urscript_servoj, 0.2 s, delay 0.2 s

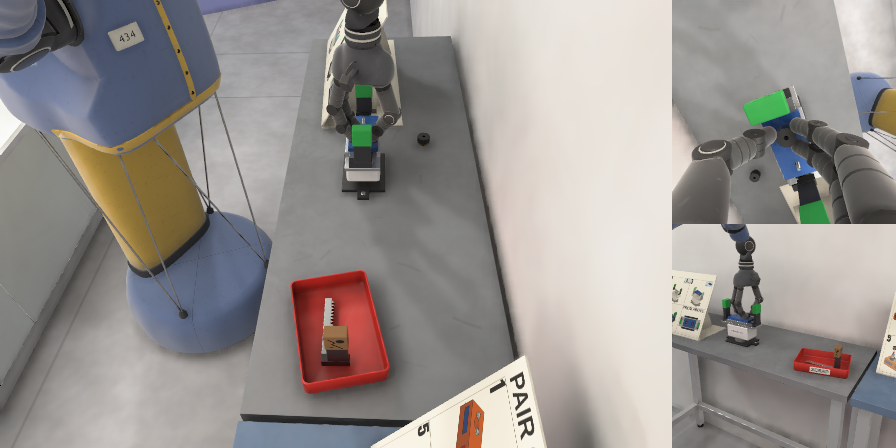R joints 125 15 -115 108 -67 28 -7, 687 35 138, 0 -1 -100, -99 -13 0, 18, tips 0 -21 176, 15 17 178, -15 21 178. Torso joints 564. Camera 1113 -632 719, -42 55 -73, 83 56 -5
servoj([2.1877, 0.2637, -2.0036, 1.8768, -1.1617, 0.4883, -0.1159])
rq_move(226)
set_thumb([0.000, -0.021, 0.176])
set_index([0.015, 0.017, 0.178])
set_middle([-0.015, 0.021, 0.178])
set_torso([0.564])

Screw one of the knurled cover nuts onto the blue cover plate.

servoj([2.1871, 0.2633, -2.0038, 1.8772, -1.1611, 0.4859, -0.1140])
rq_move(217)
set_thumb([0.000, -0.023, 0.176])
set_index([0.015, 0.021, 0.178])
set_middle([-0.015, 0.025, 0.177])
